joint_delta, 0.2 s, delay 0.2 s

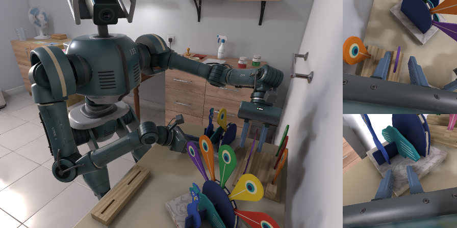R joints 19 9 -44 112 -143 52 -14, 417 119 34, 39 83 -40, 90 -43 0, 28. L joints 75 25 -56 66 -92 81 -39, 616 94 137, 17 -55 -82, -96 -29 0, 36. Torso joints 268. Base. Camera 797 -423 506, -61 63 -47, 71 70 1

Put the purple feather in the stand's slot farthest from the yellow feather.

R501500498492498508502500 L495494497493496491495500 B500500500
